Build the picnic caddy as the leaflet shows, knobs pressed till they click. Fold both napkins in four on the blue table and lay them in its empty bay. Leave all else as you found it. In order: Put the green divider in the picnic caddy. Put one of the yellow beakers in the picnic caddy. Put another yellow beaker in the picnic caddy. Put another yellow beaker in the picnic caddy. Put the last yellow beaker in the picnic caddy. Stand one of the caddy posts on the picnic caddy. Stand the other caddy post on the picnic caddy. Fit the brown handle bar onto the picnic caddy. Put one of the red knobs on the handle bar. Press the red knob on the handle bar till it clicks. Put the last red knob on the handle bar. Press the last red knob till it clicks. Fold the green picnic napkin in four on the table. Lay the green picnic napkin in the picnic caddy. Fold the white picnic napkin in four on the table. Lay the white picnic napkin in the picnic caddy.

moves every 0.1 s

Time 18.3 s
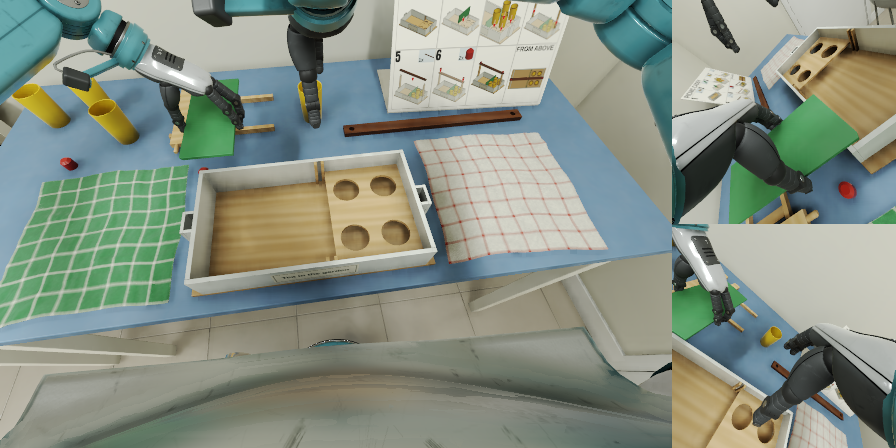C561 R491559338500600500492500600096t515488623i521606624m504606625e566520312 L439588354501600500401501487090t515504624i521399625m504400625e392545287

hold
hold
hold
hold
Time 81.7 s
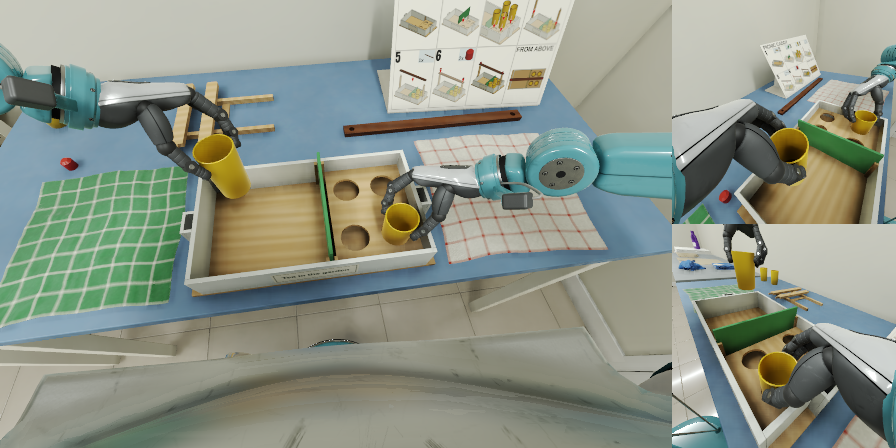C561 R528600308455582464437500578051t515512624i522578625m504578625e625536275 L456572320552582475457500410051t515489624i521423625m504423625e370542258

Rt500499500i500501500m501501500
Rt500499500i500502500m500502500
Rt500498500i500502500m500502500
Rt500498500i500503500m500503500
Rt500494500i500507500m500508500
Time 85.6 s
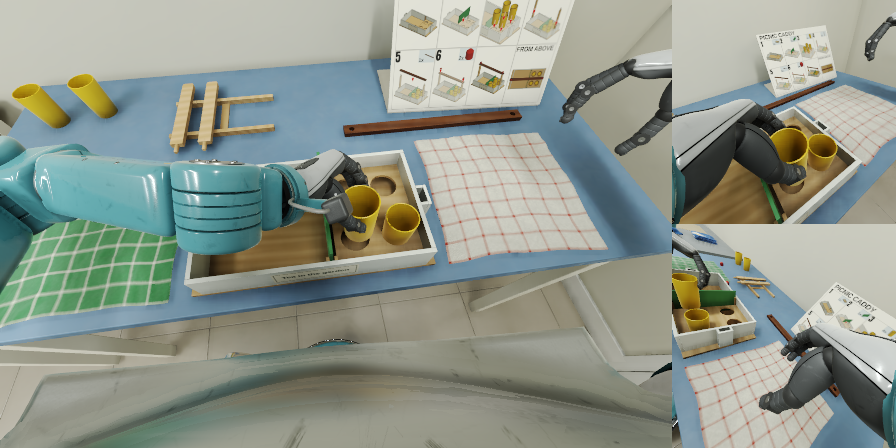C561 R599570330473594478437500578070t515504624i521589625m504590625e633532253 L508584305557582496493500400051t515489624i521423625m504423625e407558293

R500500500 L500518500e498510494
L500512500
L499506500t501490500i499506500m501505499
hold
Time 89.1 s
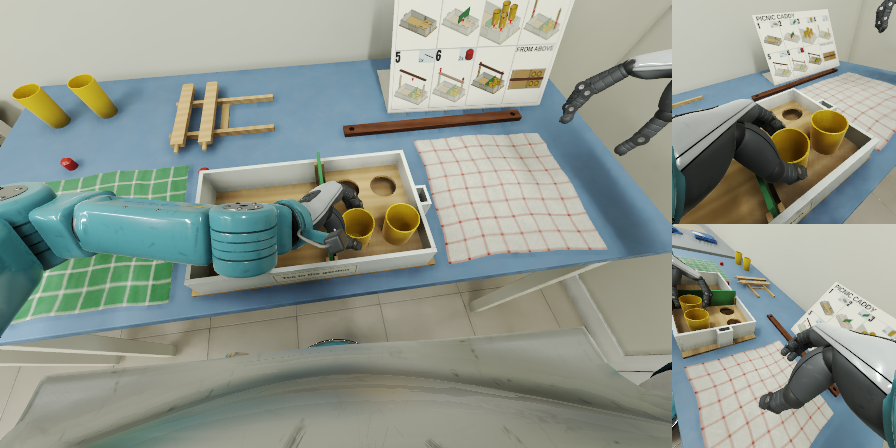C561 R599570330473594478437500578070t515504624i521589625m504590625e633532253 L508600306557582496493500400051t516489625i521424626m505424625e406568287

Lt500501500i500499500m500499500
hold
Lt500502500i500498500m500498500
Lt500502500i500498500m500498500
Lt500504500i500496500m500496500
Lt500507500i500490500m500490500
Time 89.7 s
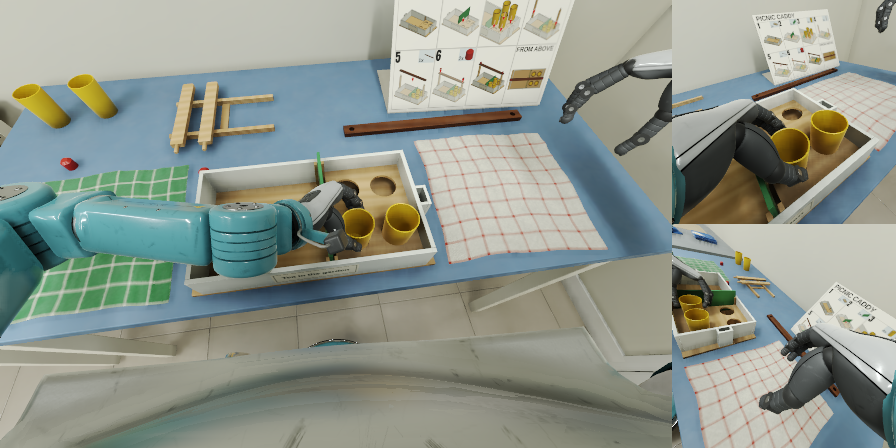C561 R599570330473594478437500578070t515504624i521589625m504590625e633532253 L508600305557582496493500400057t516492625i521420626m505420625e406568287

Lt499504500
Lt499501500
Lm499498500
hold
hold
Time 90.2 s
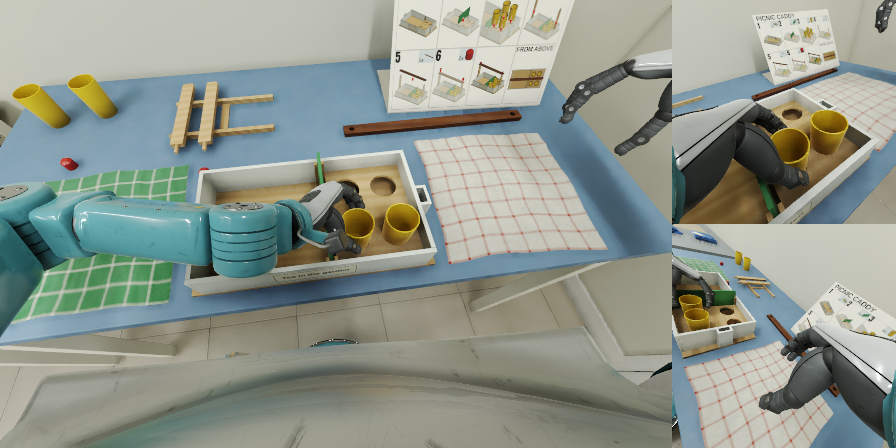C561 R599570330473594478437500578070t515504624i521589625m504590625e633532253 L508600306557582496493500400069t515496625i521412626m504412625e406568287

L499494500
L499486500
L499477500
L498469500t500503500i500497500m500497500
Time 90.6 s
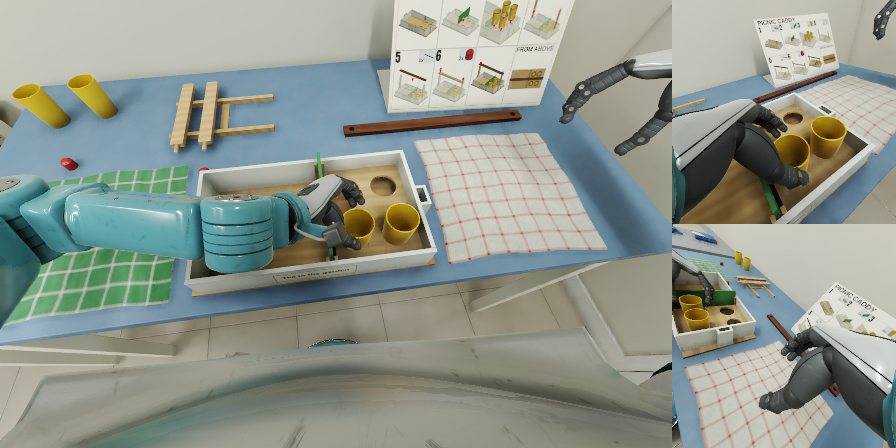C561 R599570330473594478437500578070t515504624i521589625m504590625e633532253 L507594306557582496493500400069t515495625i521412626m504412625e406566289

L495467502500499500500t500505500i500494500m500494500e499478510
L490468505500498501500
L482477510500496501500
L475487514500494501500
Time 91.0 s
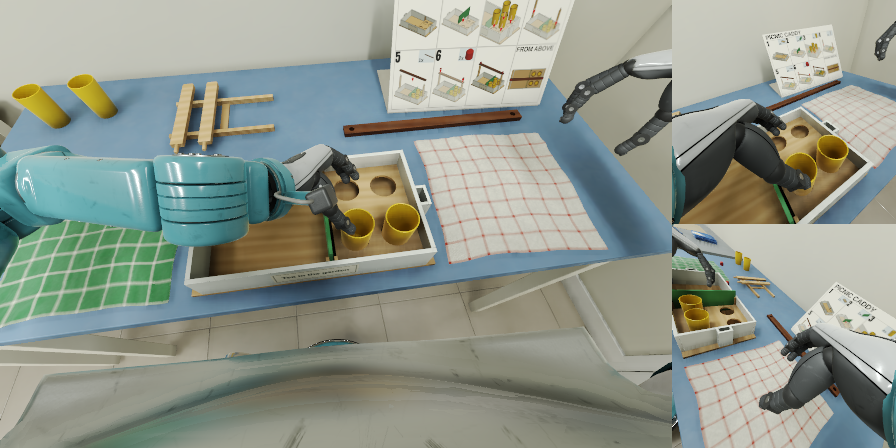C561 R599570330473594478437500578070t515504624i521589625m504590625e633532253 L503581308557582498496500400079t515500625i521406626m504406625e403557291

L471493517499492501500
L471495518499492501500
L471496518500492501500
L470496518500492502500e480489487
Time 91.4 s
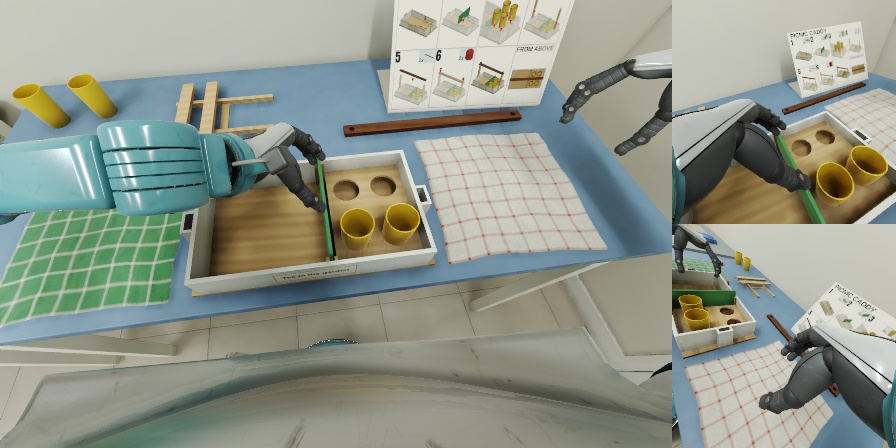C561 R599570330473594478437500578070t515504624i521589625m504590625e633532253 L490579315556583504508499400080t515501625i521406626m504406625e393554286

L470496518500492502500e481488487
L470496518500492501500e482490486
L471496518500492501500
L471496518500492501500
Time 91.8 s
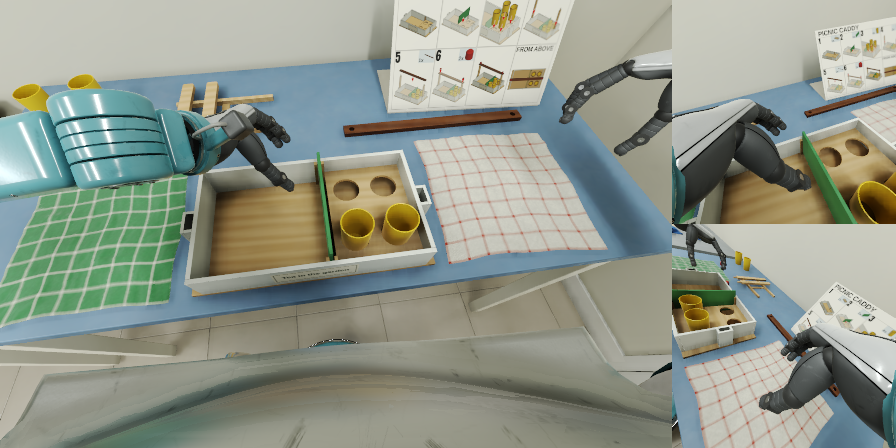C561 R599570330473594478437500578070t515504624i521589625m504590625e633532253 L477577324553584510520499402080t515501625i521406626m504406625e386549280

L470496518500492502500
L470496517499492502500
L471496518500492501500
L471496518500492501500
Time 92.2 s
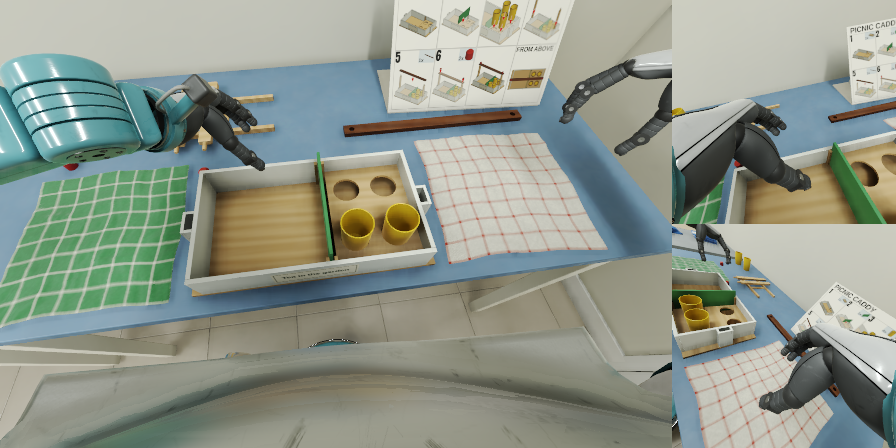C561 R599570330473594478437500578070t515504624i521589625m504590625e633532253 L464575332550585516531499405080t515501625i521406626m504406625e380547274

L470496518500492501500
L470496518500492502500
L472497517500492502500e494492493
L474496516500492501500
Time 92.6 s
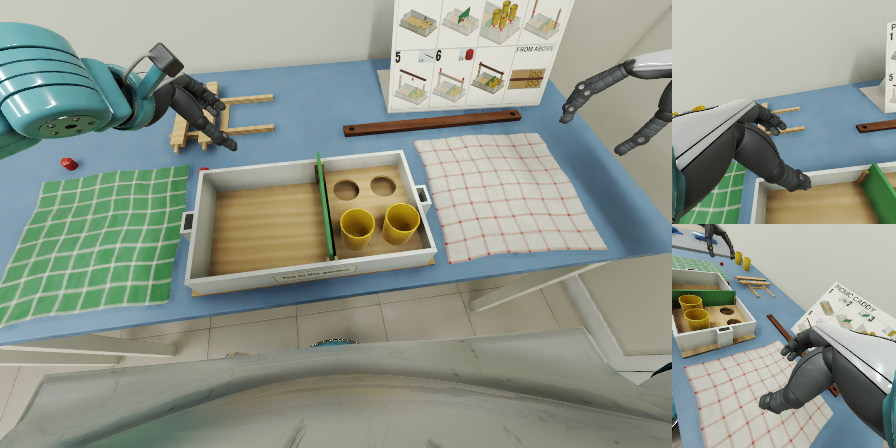C561 R599570330473594478437500578070t515504624i521589625m504590625e633532253 L451574340546586521542500409080t515501625i521406626m504406625e377544270

L479497513500494501500
L485498509500496501500
L492499505
L497500502500499500500
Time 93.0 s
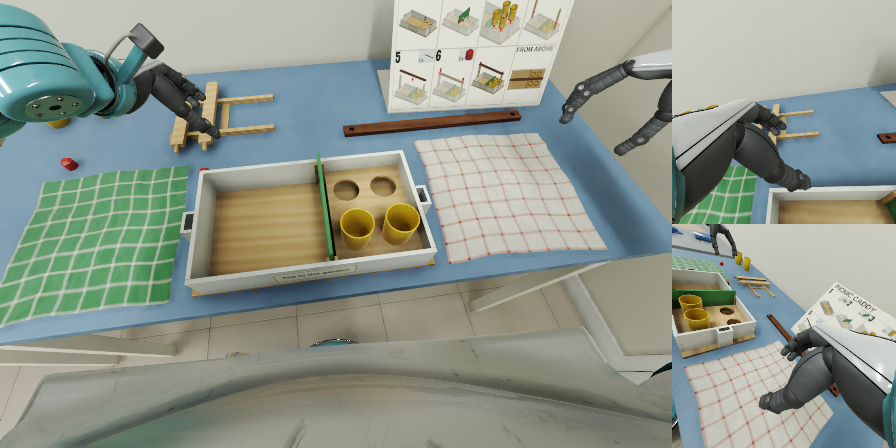C561 R599570330473594478437500578070t515504624i521589625m504590625e633532253 L444573344544587524548500412080t515501625i521406626m504406625e376543269

hold
L500500500
hold
B504505495
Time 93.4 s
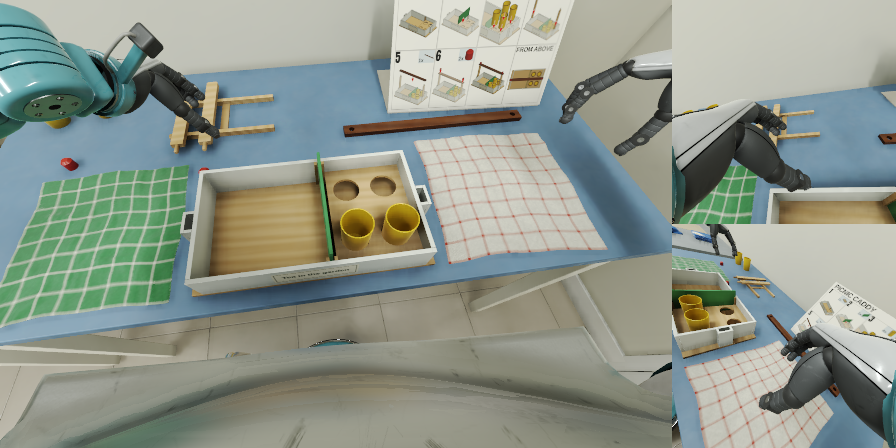C561 R599570330473594478437500578070t515504624i521589625m504590625e633532253 L444573344544587524549500413080t515501625i521406626m504406625e376543269

B511516483
B521528469
B528537459
B530540456
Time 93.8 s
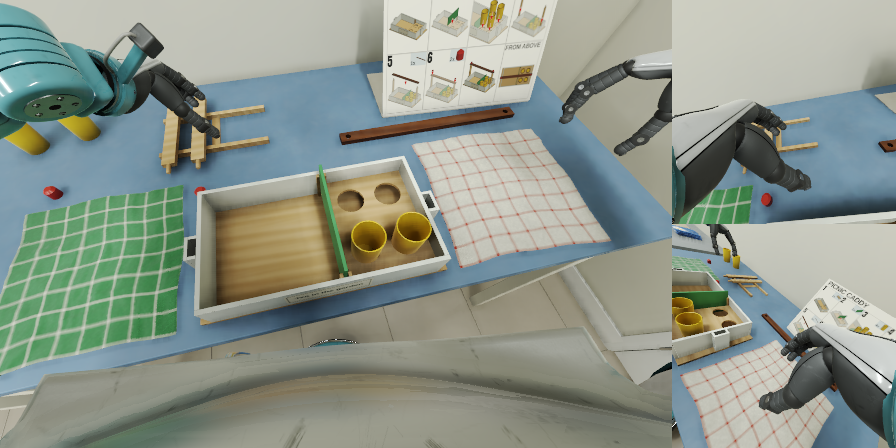C561 R599570330473594478437500578070t515504624i521589625m504590625e635532254 L444573344544587524549500413080t515501625i521406626m504406625e377543265

B527537459
B521528469
B511515483
hold
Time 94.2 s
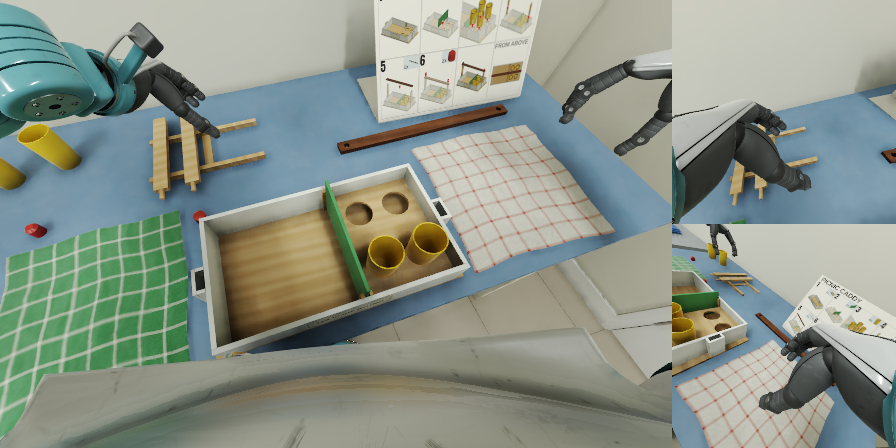C561 R599570330473594478437500578070t515504624i521589625m504590625e634532252 L444573344544587524549500413080t515501625i521406626m504406625e376543268

hold
hold
hold
hold
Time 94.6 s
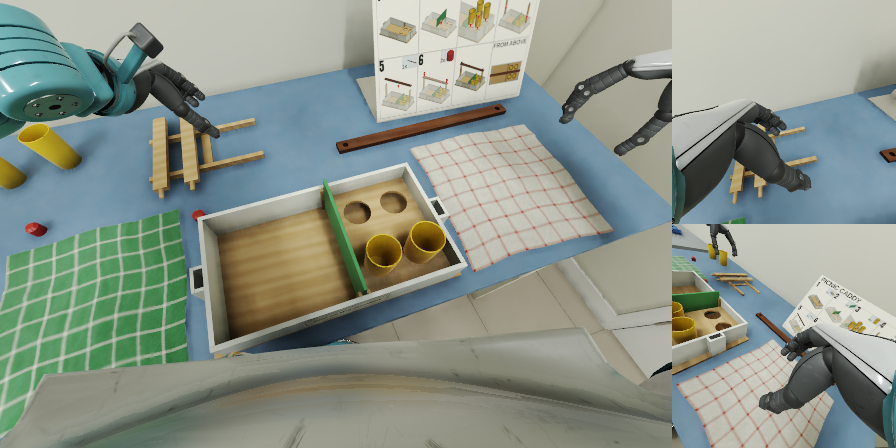C561 R599570330473594478437500578070t515504624i521589625m504590625e634532253 L444573344544587524549500413080t515501625i521406626m504406625e376543269

hold
hold
hold
L490501501500499500500
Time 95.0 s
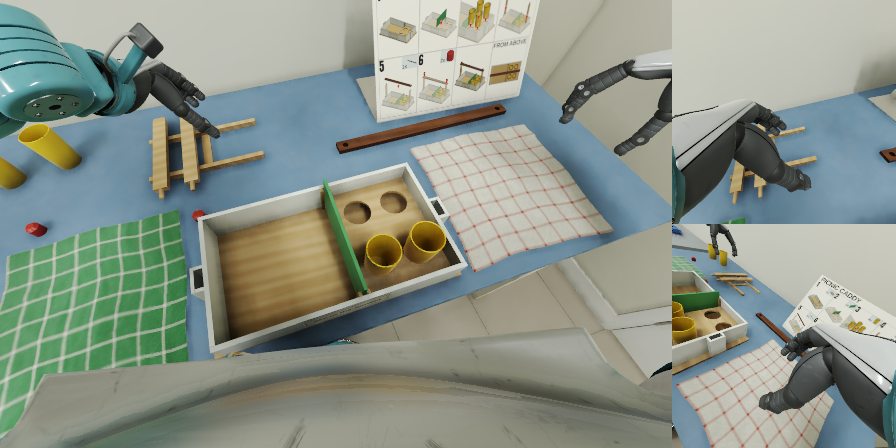C561 R599570330473594478437500578070t515504624i521589625m504590625e633532253 L444573344544587524549500413080t515501625i521406626m504406625e376543269

L480503503500497500500
L469504504500495500500
L462505505500494500500
L459506505500494500500
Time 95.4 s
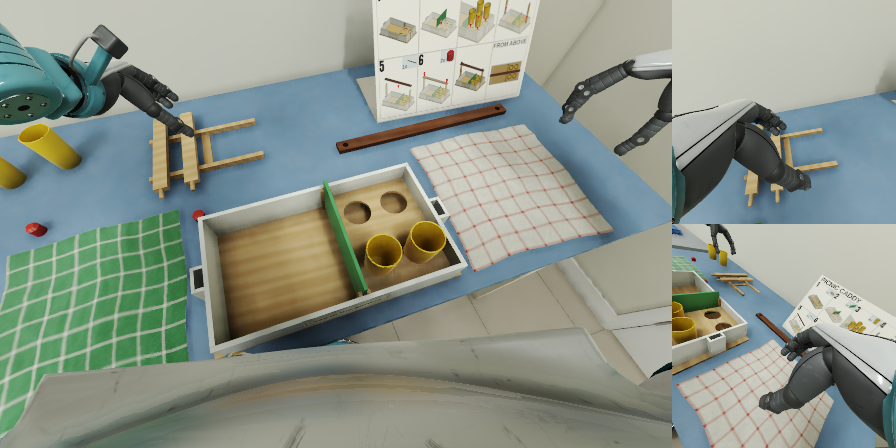C561 R599570330473594478437500578070t515504624i521589625m504590625e633532253 L430575346542587527555500417080t515501625i521406626m504406625e372543262

L459506505500494500500
L459505505500494500500
L459506505500494500500
L459506506500494500500
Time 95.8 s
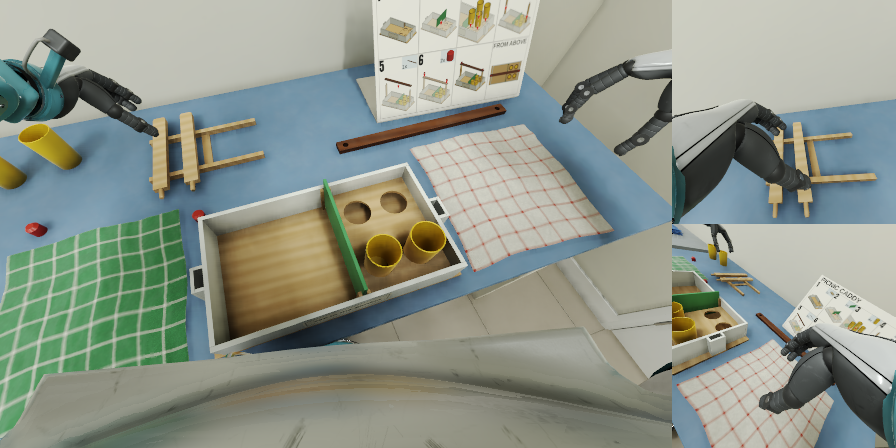C561 R599570330473594478437500578070t515504624i521589625m504590625e633532253 L412577349539587531562500422080t515501625i521406626m504406625e368542253

L459506506500493500500
L459506505500493500500
L458506505500494501500e497494491
L459505506501494501500
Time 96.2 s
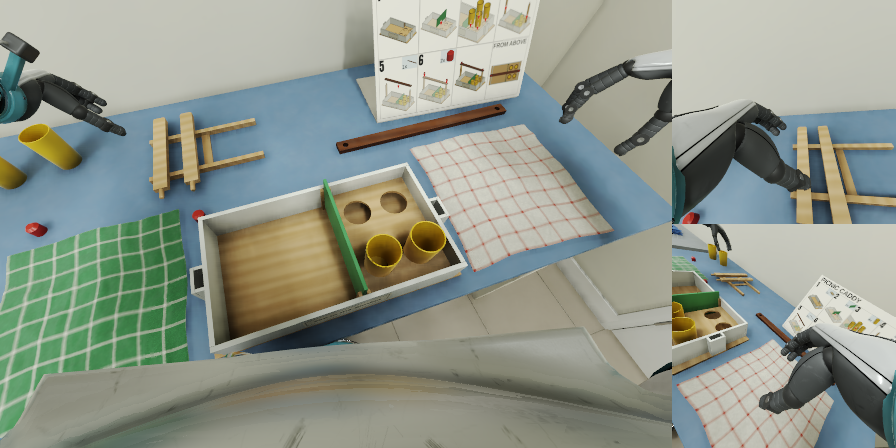C561 R599570330473594478437500578070t515504624i521589625m504590625e633532253 L393580351536587534569500428080t515501625i521406626m504406625e366540249

L459505506501493500500
L459506505500493500500
L459506505500494500500
L459506505500494500500
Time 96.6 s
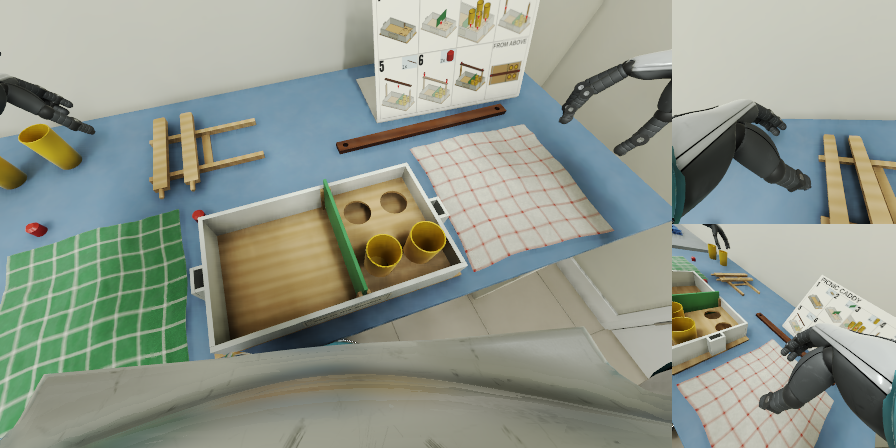C561 R599571330473594478437500578070t515504624i521589625m504590625e633532253 L375583354533587538576500435080t515501625i521406626m504406625e366540247

L459506505500494500500
L459505506500494501500
L459506506500493501500
L459506506500493500500
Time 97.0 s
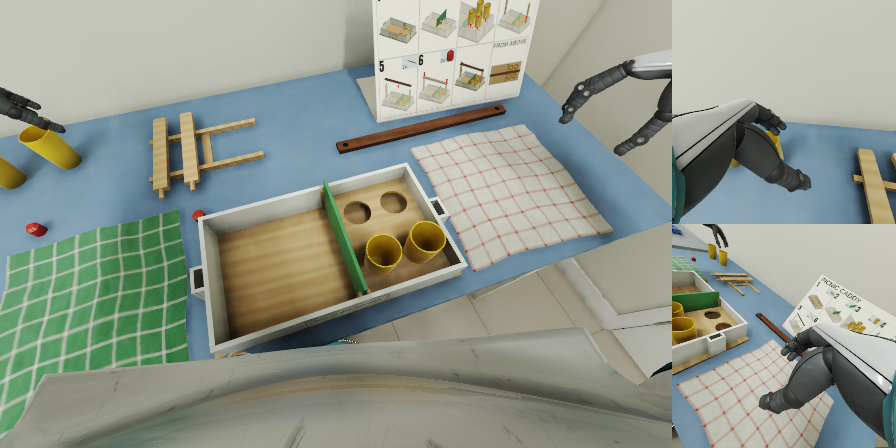C561 R599571330473594478437500578070t515504624i521589625m504590625e633532253 L357585356529587541582500442080t515501625i521406626m504406625e366541249

L460507505500494500500
L463512505500494500500
L467519505501495501500
L478527505501497501500e505507513
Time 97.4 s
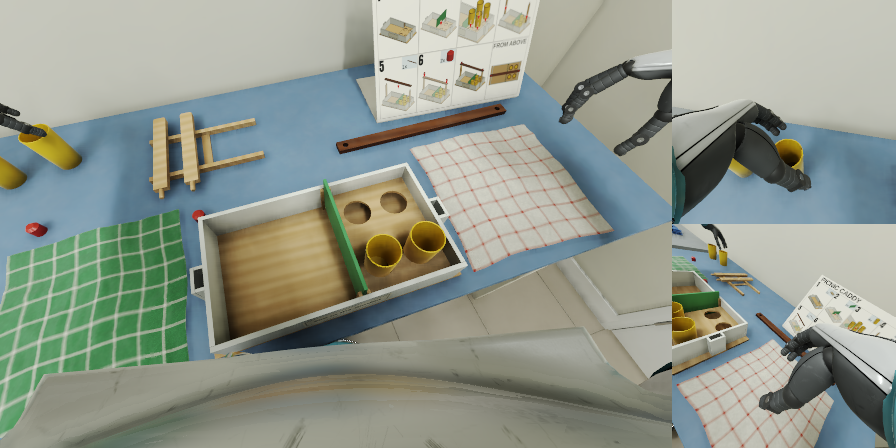C561 R599571330473594478437500578070t515504624i521589625m504590625e633532253 L342592358526586543586500448080t515500625i521406626m504406625e368544254

L489532503
L495526502
L498519501
L499510501
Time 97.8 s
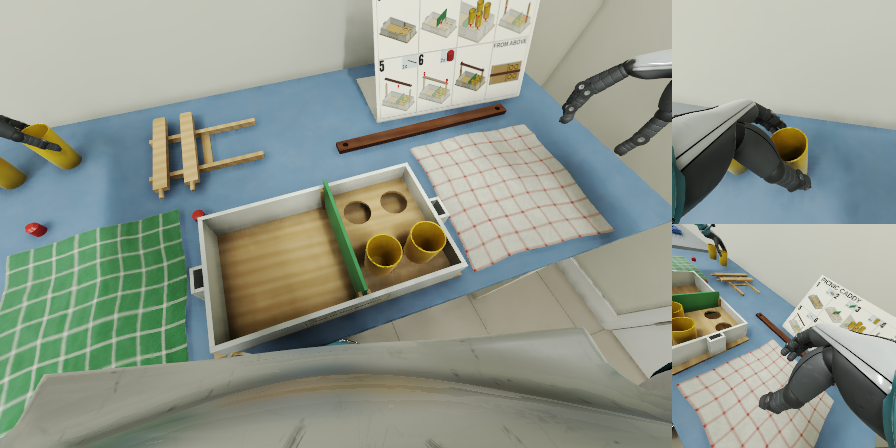C561 R599570330473594478437500578070t515504624i521589625m504590625e633532253 L340602359526586543586500449080t515500625i521406626m504406625e370547257

hold
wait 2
Lt500497500i500502500m500505500
hold
Lm500505500
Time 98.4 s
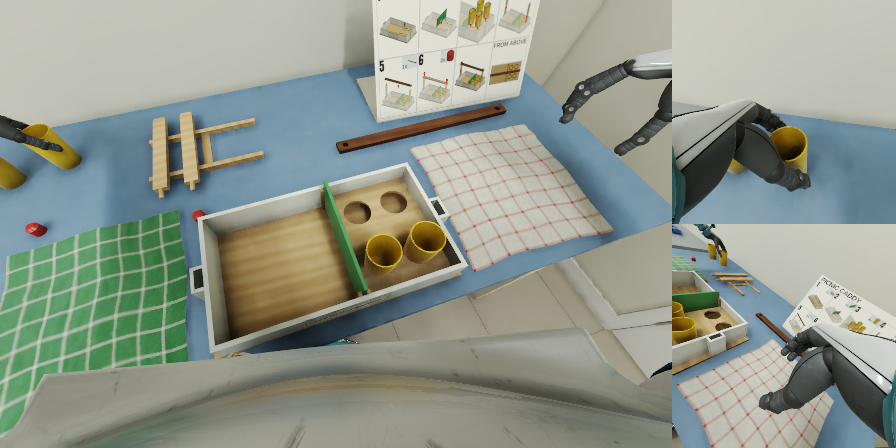C561 R599570330473594478437500578070t515504624i521589625m504590625e633532253 L340602359525586543586500449075t515498625i521407626m504409625e371547257

Lt500498500i500502500m500505500
Lt500498500i500502500m500505500
Lt500498500i500502500m500505500
Lt500498500i500502500m500505500
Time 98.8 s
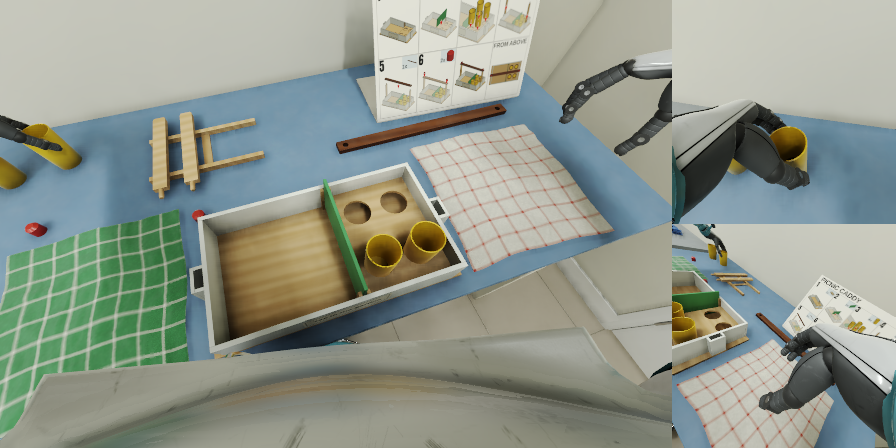C561 R599570330473594478437500578070t515504624i521589625m504590625e633532253 L340602359525586543586500449069t515496625i521409626m504416625e371547257

Lt500498500i500502500m500505500
Lt500498500i500502500m500505500
Lt500498500i500503500m500505500
Lt500498500m500505500
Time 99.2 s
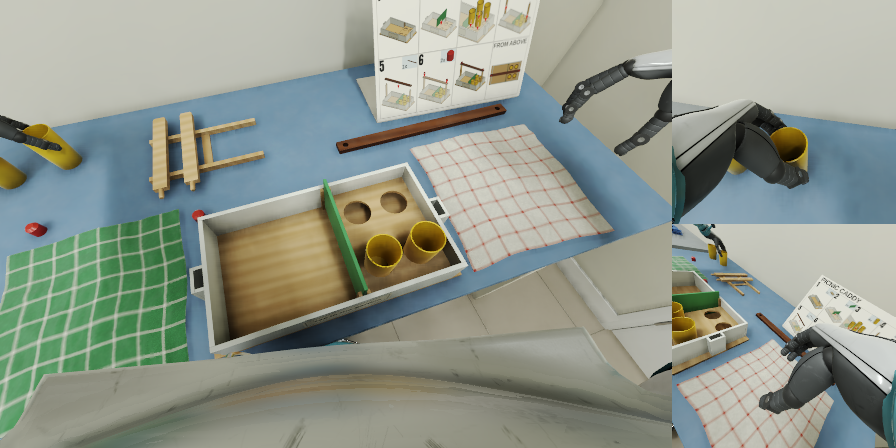C561 R599570330473594478437500578070t515504624i521589625m504590625e633532253 L340602359525586543586500449062t515494625i521412626m504422625e371547257

Lt500497500i500502500m500505500
Li500503500m500505500
Lt500497500m500505500
Lt500502500m500501500
Li501503500
hold
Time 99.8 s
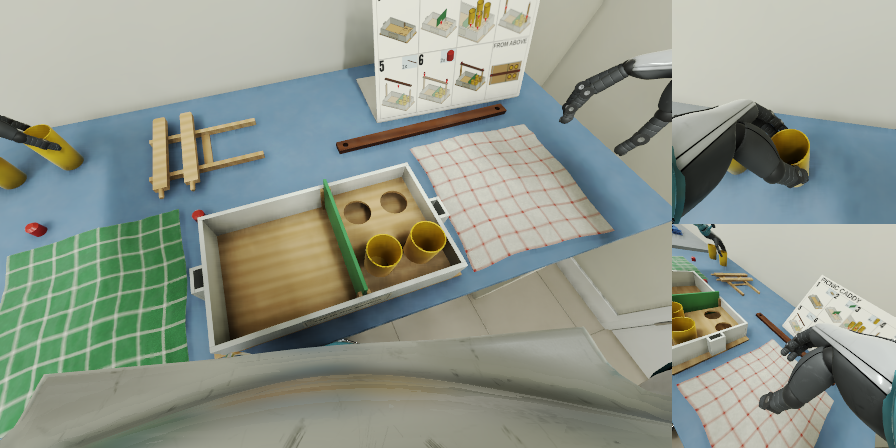C561 R599570330473594478437500578070t515504624i521589625m504590625e633532253 L340602359525586543586500449058t515494625i521417626m504426626e371547257

Lt500501500i500503500
Lt500501500i500504500
Li500504500
Li500505500
Lt500501500i500506500
Li500506500
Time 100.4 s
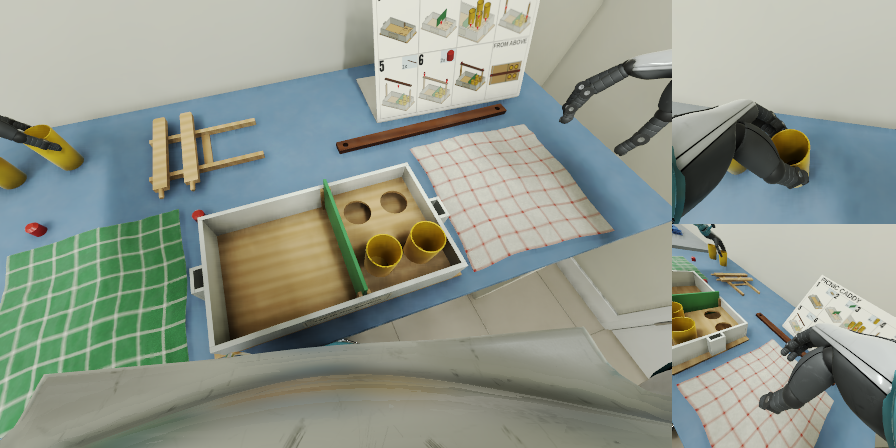C561 R599570330473594478437500578070t515504624i521589625m504590625e633532253 L340602359525586543586500449055t515495625i521423626m504426626e371547257

Lt500502500i500507500
Li500507500
Li500507500
Lt500498500i500503499m500501500
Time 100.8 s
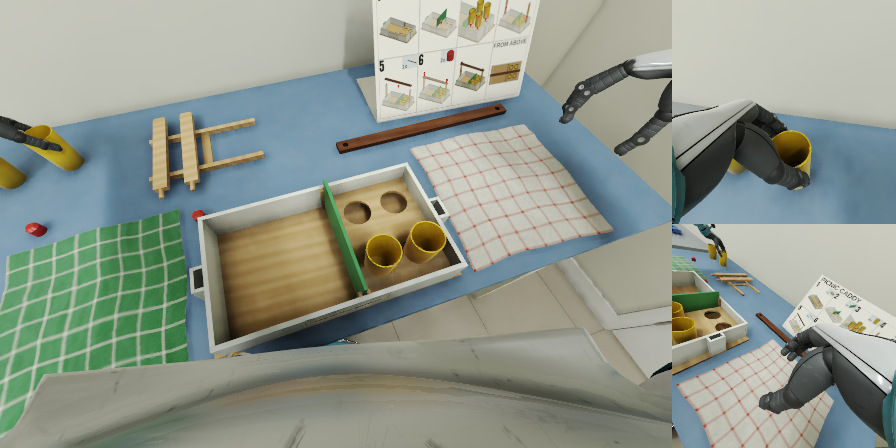C561 R599570330473594478437500578070t515504624i521589625m504590625e633532253 L340602359525586543586500449054t515497625i521430626m504426626e371547257

Lt500493500i500503498m500503499
Lt501488500i500504498m500504499
Lt501490500i500505499
Lt501491500i499508499m500503500
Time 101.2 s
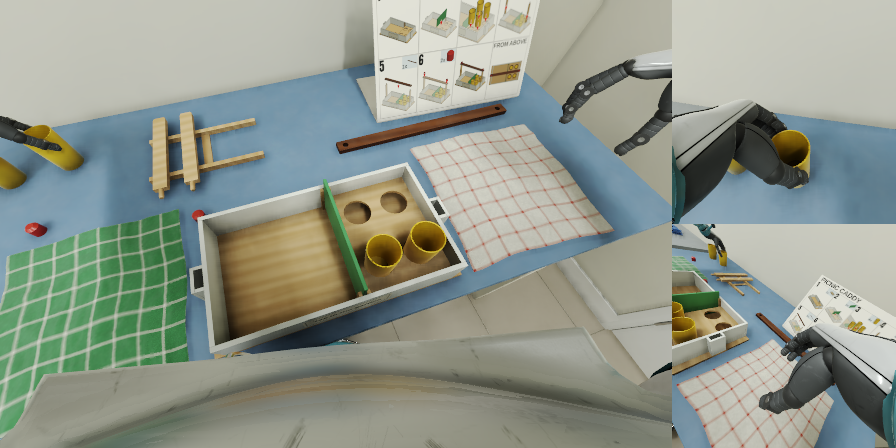C561 R599570330473594478437500578070t515504624i521589625m504590625e633532253 L340602359525586543586500449050t515494625i522430625m504429625e371547257

Li499509499
Lt500491500m500503499
hold
hold
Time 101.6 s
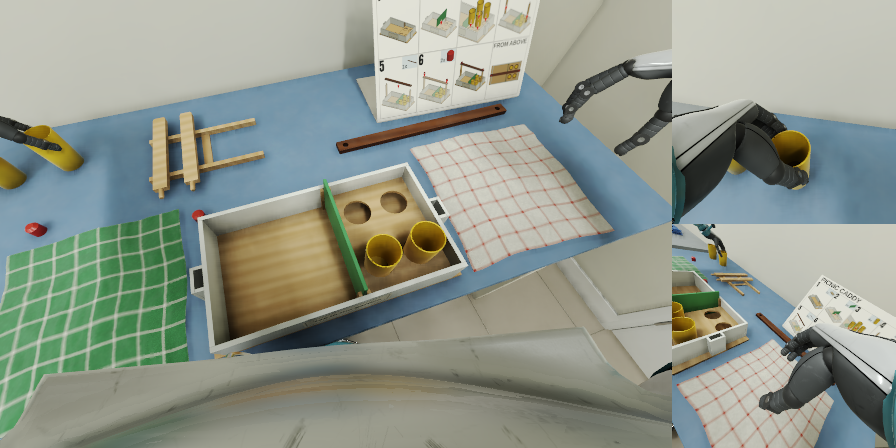C561 R599570330473594478437500578070t515504624i521589625m504590625e633532253 L340602359525586543586500449050t515495625i521431626m504430625e371547257

L504491498
L509480496
L514469494
L519464492
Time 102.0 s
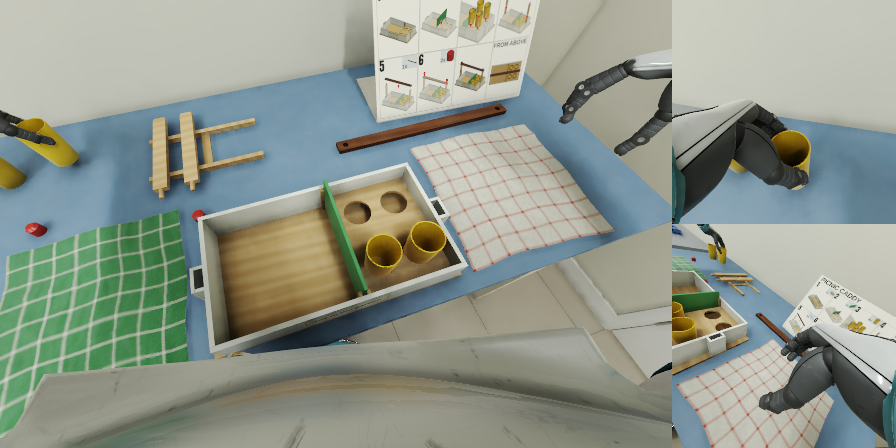C561 R599570330473594478437500578070t515504624i521589625m504590625e633532253 L344594358525586544586500449050t515495625i521431626m504430625e368544253

L528469490499504500500
L536478490499508500500
L540486490500510499500
L542491490500511499500
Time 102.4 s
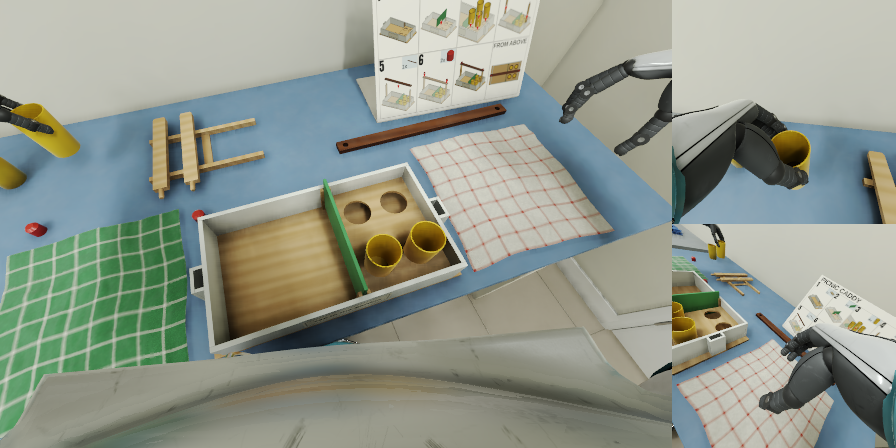C561 R599570330473594478437500578070t515504624i521589625m504590625e633532253 L358584354529587541581501441050t515495625i521431626m504430625e366540246

L543493489500511499500
L544493490500511500500
L543492490500511500500
L543493490499512499500
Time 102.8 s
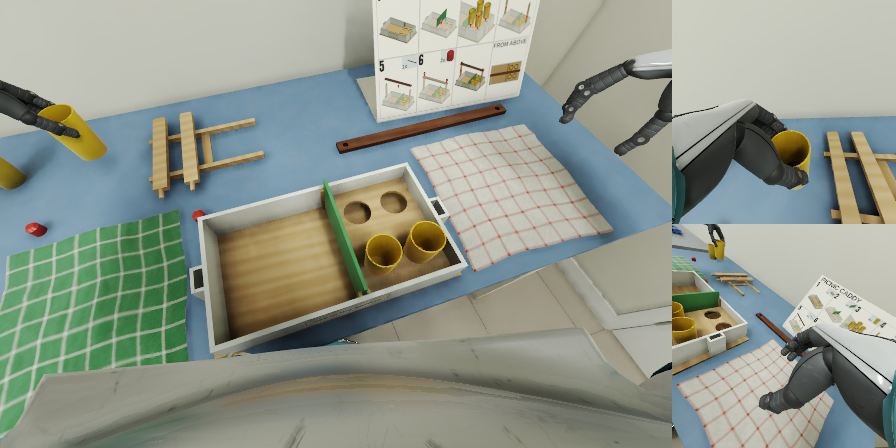C561 R599570330473594478437500578070t515504624i521589625m504590625e633532253 L377581349535587536571501429050t515495625i521431626m504430625e365539242

L543493490499512499500
L544493490500511500500
L544493490500511500500t502490500
L543492490500511499500
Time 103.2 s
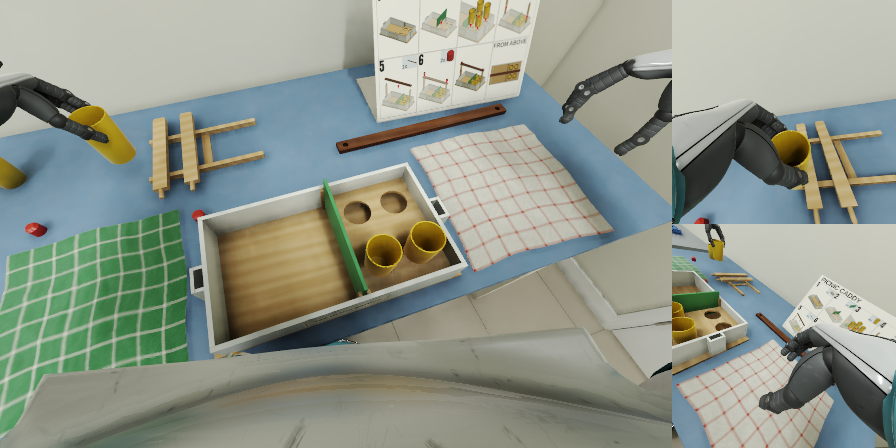C561 R599570330473594478437500578070t515504624i521589625m504590625e633532253 L396578344540587529558501418050t515495625i521431626m504430625e365538241

L543492491500511499500e501497506
L543493491499511500500
L543492490499512500500
L544493490500512500500
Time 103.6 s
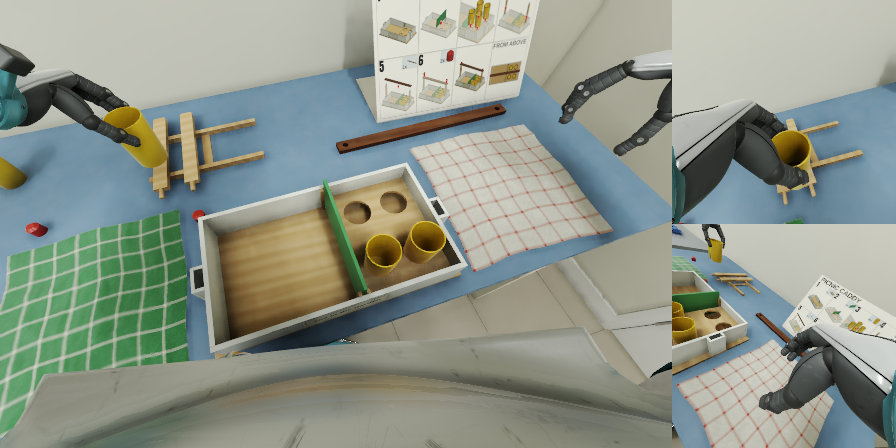C561 R599571330473594478437500578070t515504624i521589625m504590625e633532253 L415575340545587521543500410050t516495625i521431626m504430625e365538245

L544493491500511499500
L544494491500511499500
L544496493500509500500
L544497494500508500500
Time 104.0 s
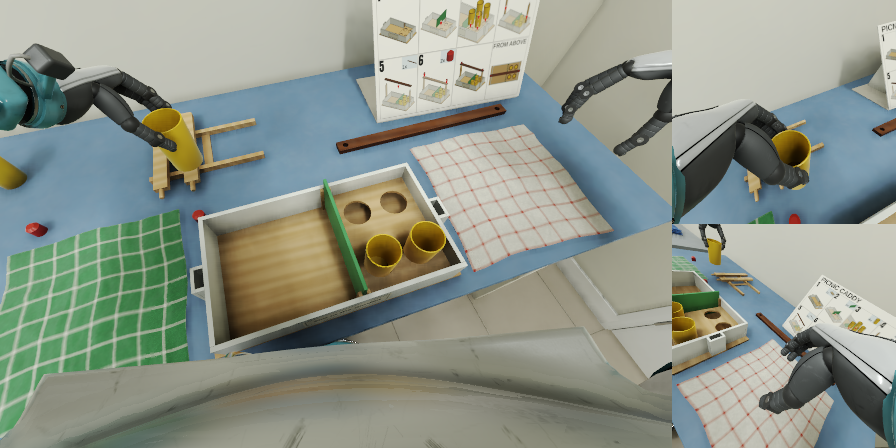C561 R599571330473594478437500578070t515504624i521589625m504590625e633532253 L434572336548587514529500404050t516495625i521431626m504430625e368540253

L545498495500508500500e512505529
L545499496500507500500e514503531
L545500496500507499500t500490500
L546499496500507499500
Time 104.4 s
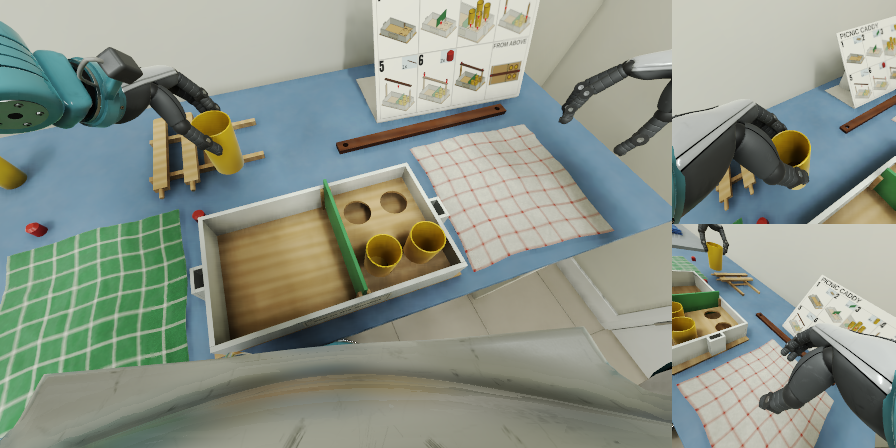C561 R599571330473594478437500578070t515504624i521589625m504590625e633532253 L454572333549587509518500402050t516495625i521431626m504430625e373542265

L545500496500507500500
L545500496500507500500
L545500496500507500500e525502531
L546499496500508500500
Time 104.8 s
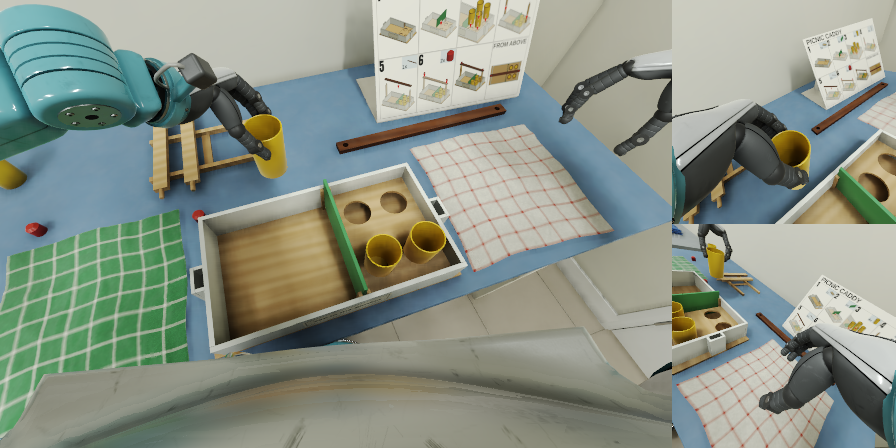C561 R599570330473594478437500578070t515504624i521589625m504590625e633532253 L474572331550587504507500400050t515495625i521431626m504430625e384545279

L545499496500507500500
L545499496500507500500
L545499495500507500500
L545499496500507500500
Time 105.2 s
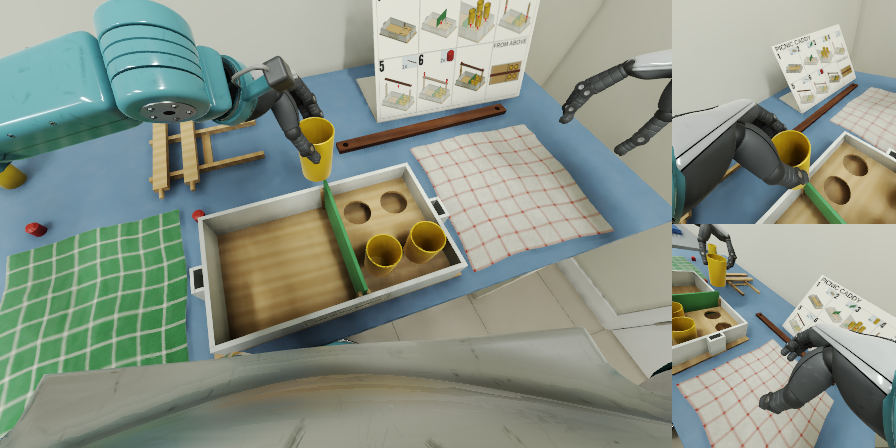C561 R599570330473594478437500578070t515504624i521589625m504590625e633532253 L494571329549587498496500400050t515495625i521431626m504430625e398546291

L545499496500507499500e536498520
L546500496500507499500
L545501496500507500500
L544504496500507500500
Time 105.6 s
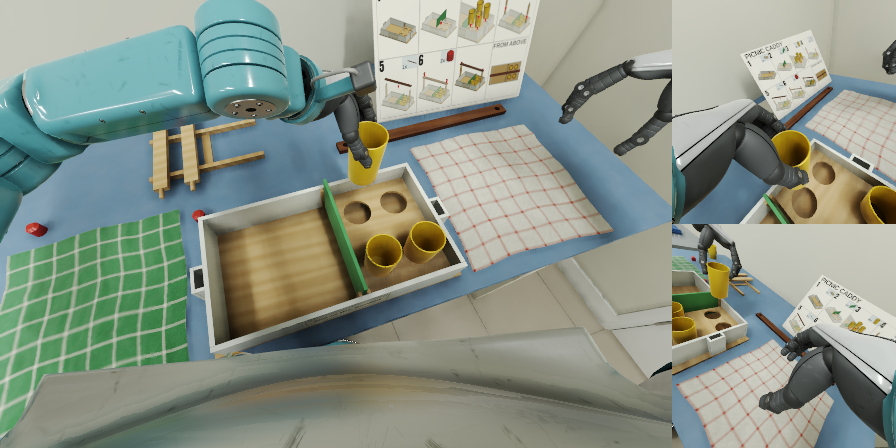C561 R599571330473594478437500578070t515504624i521589625m504590625e633532253 L514571327549587492486499401050t515495625i521431626m504430625e415546300

L540513497
L533525499e529512505
L521533499e517516500
L509535500
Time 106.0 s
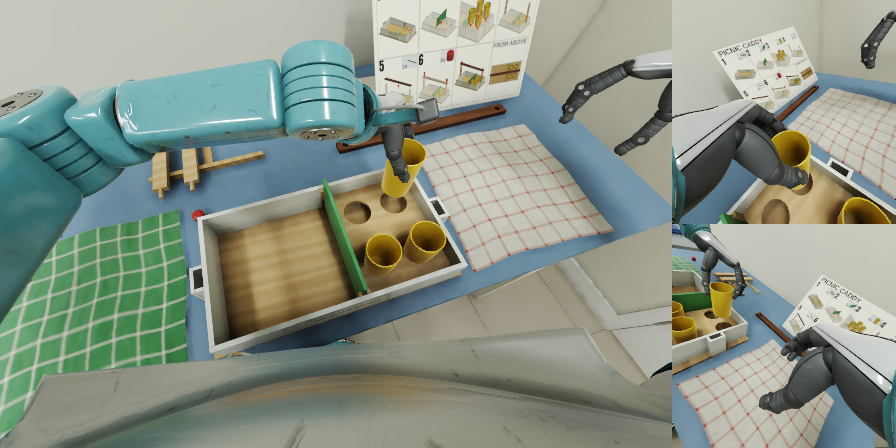C561 R599570330473594478437500578070t515504624i521589625m504590625e633532253 L528581326549587490482499402050t515495625i521431626m504430625e427551302

L503529500501501499500
L500521500
L499511500500500500500
hold
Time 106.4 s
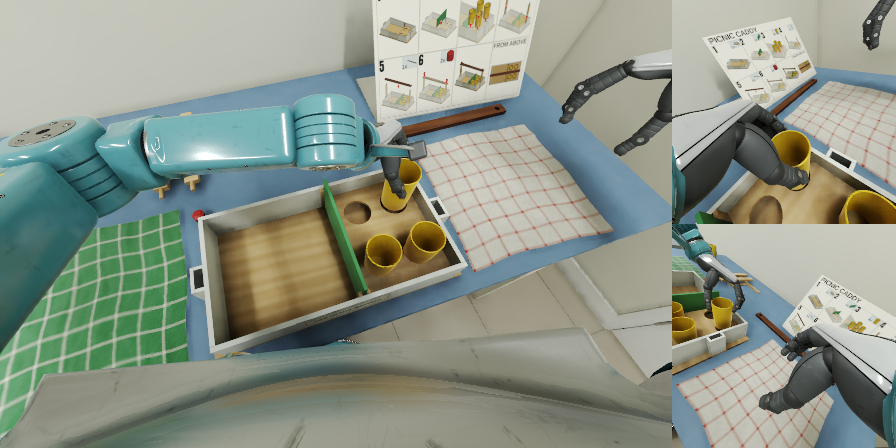C561 R599571330473594478437500578070t515504624i521589625m504590625e633532253 L528590326549587491481500402050t515495625i521431626m504430625e427557300

hold
L500500500
hold
L501502501
L501504501
L500505501
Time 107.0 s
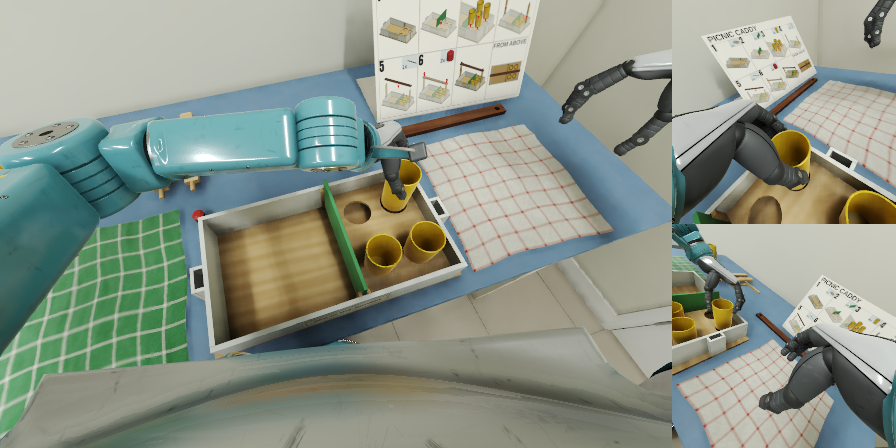C561 R599571330473594478437500578070t515504624i521589625m504590625e633532253 L529591327549587491482500402050t515495625i521431626m504430625e427557300

L500505501
L500505501
L501505500
L500505500
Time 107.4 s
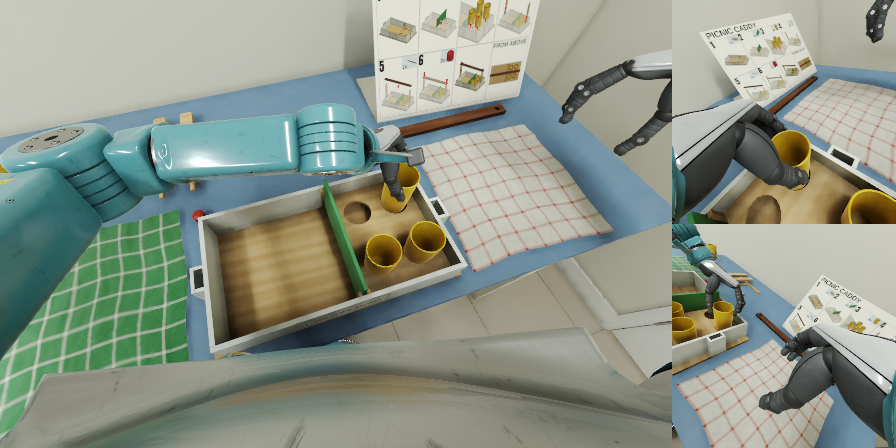C561 R599570330473594478437500578070t515504624i521589625m504590625e633532253 L529594327549587491482500402050t515495625i521431626m504430625e428559299

L500505500
L500505500
L500505500
L500505500
